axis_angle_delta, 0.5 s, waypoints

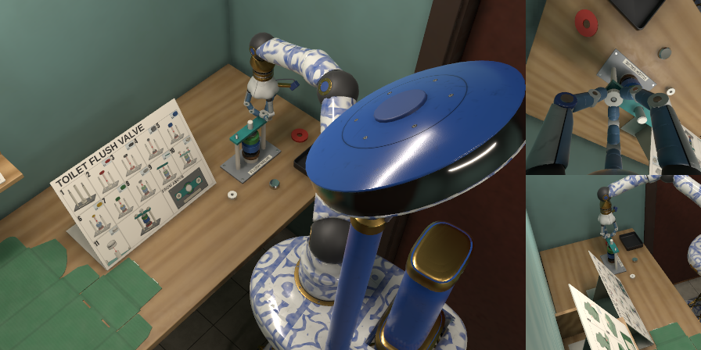R 516 -358 170, -1 0 -100, -3 100 0, 21, tips 0 -19 146, 16 10 146, -16 10 146. Base. Camera -244 680 1472, 37 -50 -78, -80 -59 0

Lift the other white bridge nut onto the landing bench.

position: -0.1 0.1 2.0; gripper: 0.7; thumb: 0.0 1.3 -0.6; index: -1.8 -1.0 -1.0; middle: 1.7 -0.9 -0.9
base: 0.0 0.0 0.0
